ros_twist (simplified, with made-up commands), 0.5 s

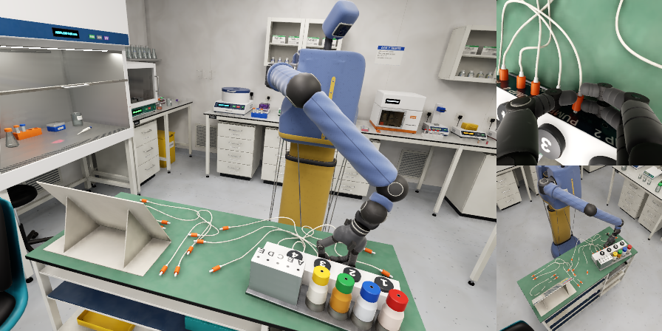R 745 148 40, -5 -37 -93, -9 93 -36, 4, tips 0 -15 159, 15 11 161, -15 13 161. Base. Camera 1572 50 718, -89 -25 -38, -29 95 6

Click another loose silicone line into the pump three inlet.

twist: {linear: {x: 0.010, y: -0.002, z: 0.003}, angular: {x: 0.00, y: 0.00, z: 0.00}}
gripper: {position: 0.000}
thumb: {thumb_x: 0.000, thumb_y: 0.000, thumb_z: 0.002}
index: {index_x: 0.000, index_y: 0.000, index_z: 0.000}
middle: {middle_x: 0.000, middle_y: 0.000, middle_z: 0.000}
cmd_vel: {linear: {x: 0.000, y: 0.000}, angular: {z: 0.000}}
